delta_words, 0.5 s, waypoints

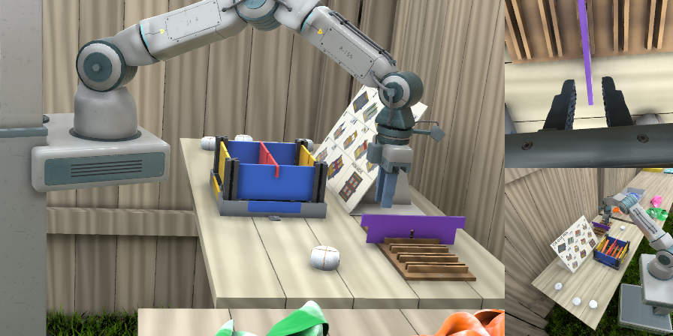R 303 438 1372, -1 100 1, 16 1 -99, 26. Base. Camera 544, 2 28 96, 100 -8 0

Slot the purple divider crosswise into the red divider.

R right 36 down 10 away 6 tipaway 0 B500500500
